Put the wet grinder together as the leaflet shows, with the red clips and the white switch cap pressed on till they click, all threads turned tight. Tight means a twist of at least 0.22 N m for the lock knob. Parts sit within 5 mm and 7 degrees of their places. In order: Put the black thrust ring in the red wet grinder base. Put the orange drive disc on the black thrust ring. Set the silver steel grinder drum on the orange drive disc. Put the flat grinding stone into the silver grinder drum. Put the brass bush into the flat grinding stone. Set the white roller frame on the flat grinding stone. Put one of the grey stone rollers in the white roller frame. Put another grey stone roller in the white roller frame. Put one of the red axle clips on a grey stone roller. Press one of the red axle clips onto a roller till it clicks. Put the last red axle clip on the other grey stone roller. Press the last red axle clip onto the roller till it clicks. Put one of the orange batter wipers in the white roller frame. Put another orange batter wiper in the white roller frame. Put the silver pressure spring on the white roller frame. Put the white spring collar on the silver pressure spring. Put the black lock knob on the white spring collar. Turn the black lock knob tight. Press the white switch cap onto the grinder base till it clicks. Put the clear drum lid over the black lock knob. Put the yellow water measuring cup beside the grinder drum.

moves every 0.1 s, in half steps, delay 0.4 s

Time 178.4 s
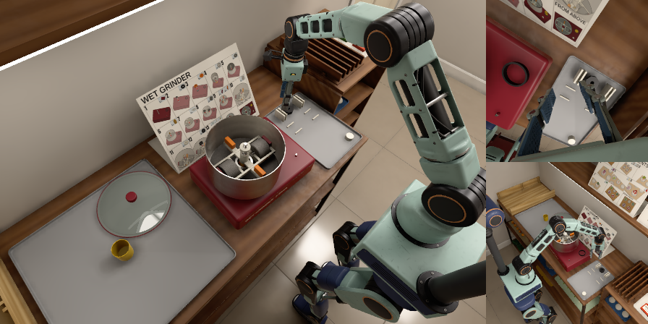C557 R550699446501600499496501600054e580587376

R506512513504494501500
R499504504502498500500
R500500500
hold
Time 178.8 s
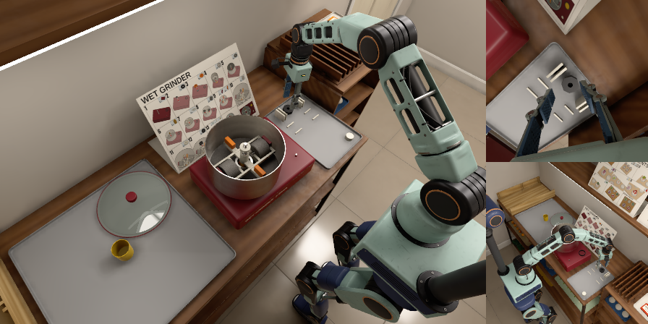C557 R559714461500600499467501594057e585601390

R500502498
R498510498
R497520495
R497532495
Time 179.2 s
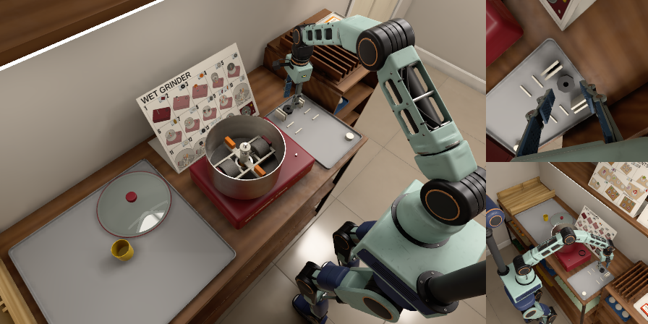C557 R560715463500600500465500594057e585603391

R498538498
R500536500
R500526500
R500512500
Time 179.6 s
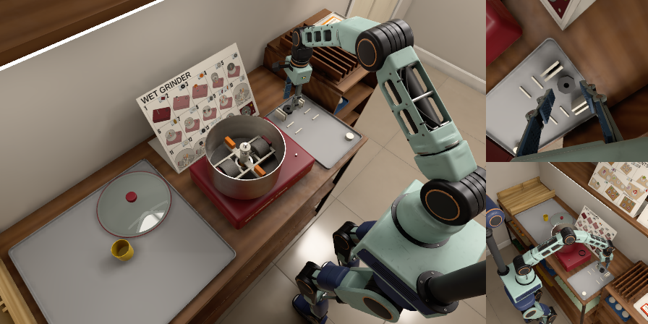C557 R559718462500600500465500594057e585603391

R500504500
hold
hold
R500500500500500500473
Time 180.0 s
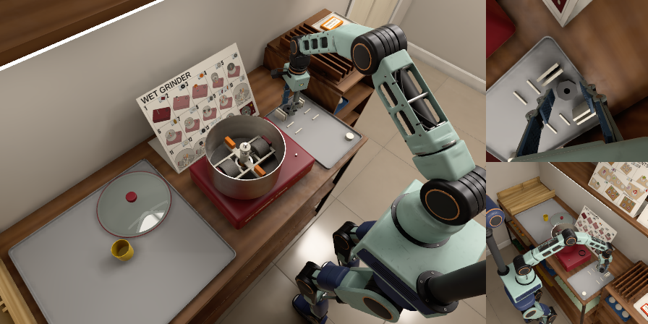C557 R559725462500600500465500594057e584607393

hold
hold
hold
hold
hold
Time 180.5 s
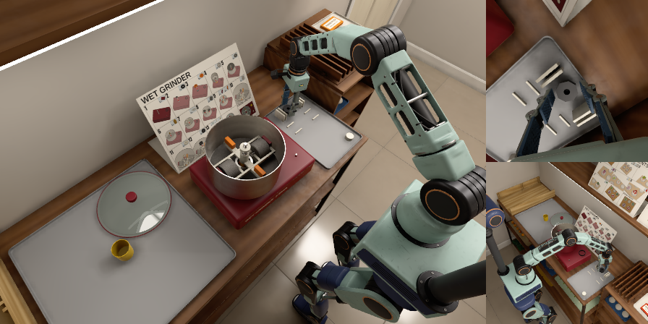C557 R559725462500600500465500594057e584608393

hold
hold
R500484500
R500462498
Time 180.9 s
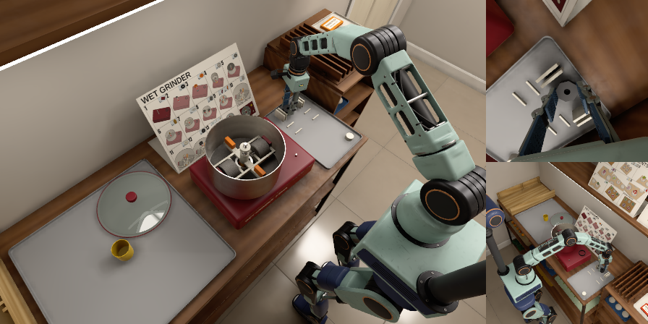C557 R559725462500600500465500594042e584608393

R495430491500498500500
R487408480500494500500
R472404452500482500500e493428449
R460412426500470498500e491422436
R453420415498462498500e497426435
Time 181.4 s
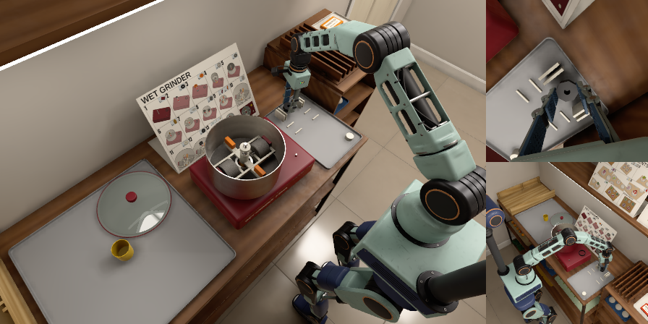C557 R559720462500600500465500594042e585605392

R450420410498456500500e503432436
R450422410498450500500
R452422410498446500500
R450422410498442500500
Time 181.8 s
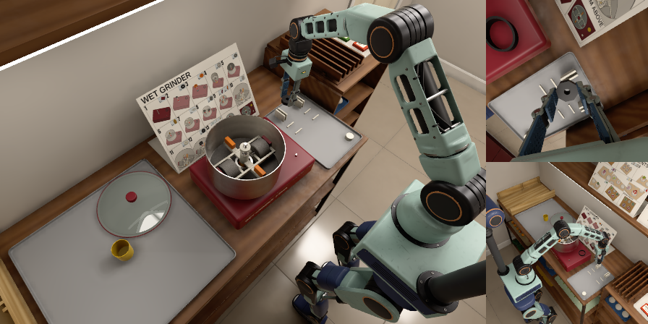C557 R552700450500600501450499587042e585590381

R450422408498438500500
R449426406498438498500
R447430404498436500500
R443444401498434500500
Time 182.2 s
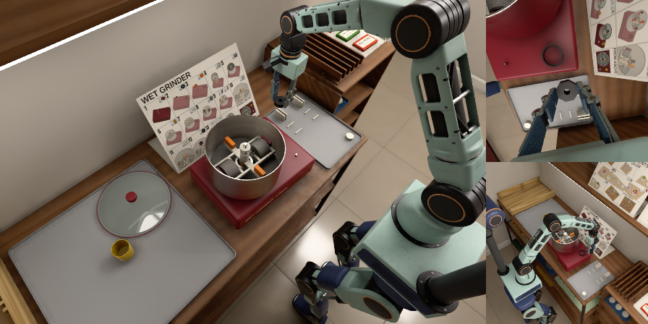C557 R542683430499600501422499562042e587575367

R442458395498432500500
R440476393498436500500
R440486393498442500500
R444496397498452500500
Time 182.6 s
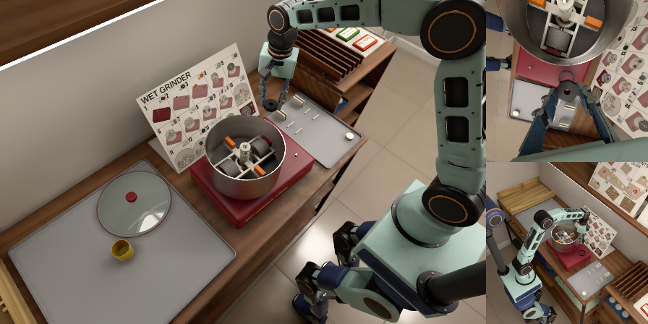C557 R530667410499600501402499519042e591567355

R454502413498464500500
R470508443498478500500
R484512471498490502500
R493508489
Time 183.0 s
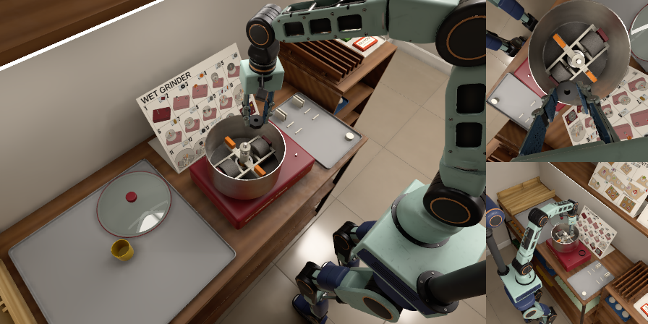C557 R518662387500600500404500473042e591563348

R498502498500500500500
hold
hold
R500508500
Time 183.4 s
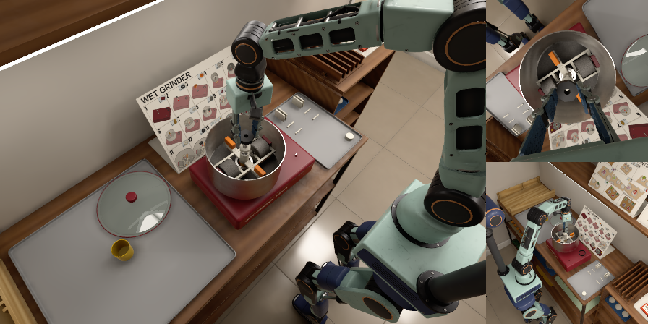C557 R512664376500600500408500460042e588564345

R500516500
R500520500
R500518500
R500516500e495502495
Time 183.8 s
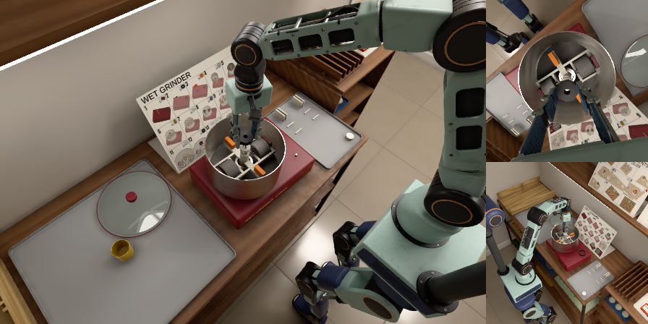C557 R512664376500600500408500460042e588564345

R500514500
hold
hold
R498502500500526502500
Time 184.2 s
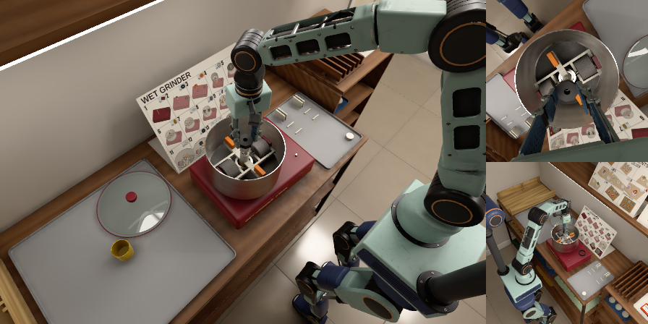C557 R512668376501600500408500460042e587565346

R498502500500556500500
R498502500500584500500
R498502500502604500500
R498502500502614500500
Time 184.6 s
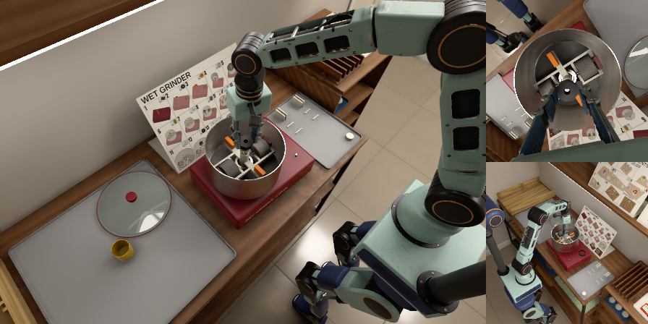C557 R512670376500600500408500461042e586565345

R498502500502616500500
R498502500502614498500
R498502500502614498500
R500502500502614500500
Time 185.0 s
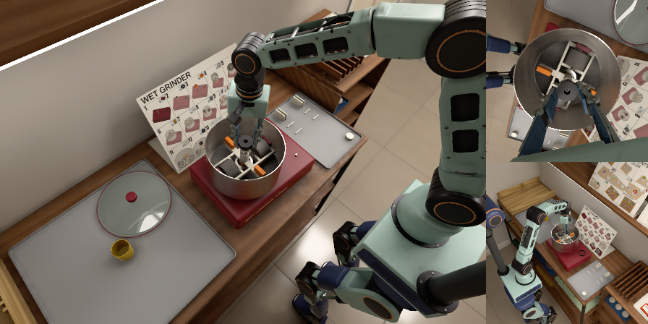C557 R512670376500600500404500526042e585565343

R500502500500614500500
R500502498500614498500e485502476
R500502498502614498500
R500502498502614498500
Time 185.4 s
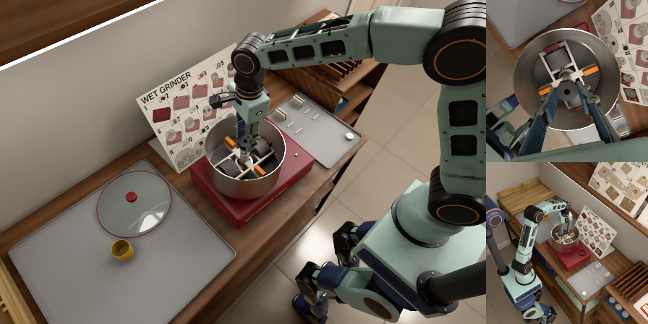C557 R512670376500600500457500590042e583565339

R498502498500614498500
R498502498500614498500
R498502498502614498500
R498502498502616498500
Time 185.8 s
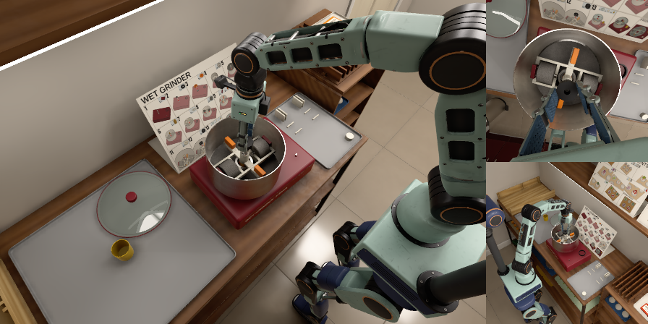C557 R512670376499600500540500592042e581565335

R498502498500612498500
R498502498500614498500e480510473
R496502497500614498500
R496502497500614498500
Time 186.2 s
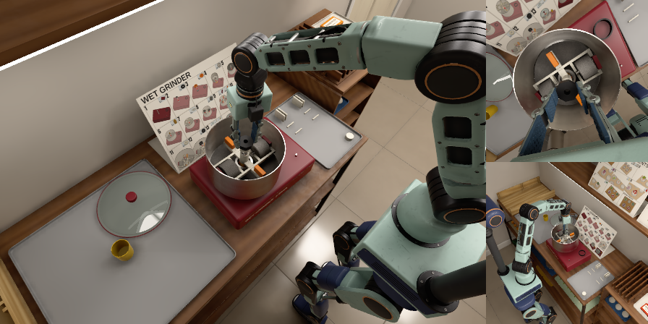C557 R512670376499600500595501530042e579565331

R496502497500614498500
R496502497500614498500
R496502497500610498500
R496502499500594500500
